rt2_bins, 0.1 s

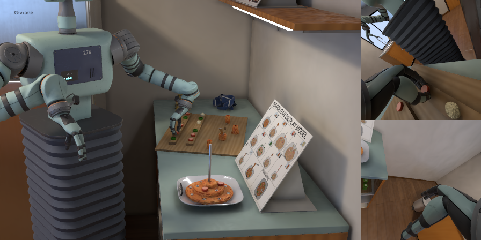R 419 -203 250, 0 0 -100, 100 0 0, 81, tips 13 -10 103, 18 89 104, 3 90 105. L 20 500 41, 0 0 -100, -27 96 0, 17, tips 13 -24 105, 18 -54 105, 4 -53 105. Base. Camera 1537 -735 752, -73 61 -32, 64 77 0

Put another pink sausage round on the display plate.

0 128 128 128 128 128 128 0 128 128 128 128 128 128 128 128 128 132 126 136 128 128 128 249 128 128 128 128 128 128 128 128 128 128 128 128
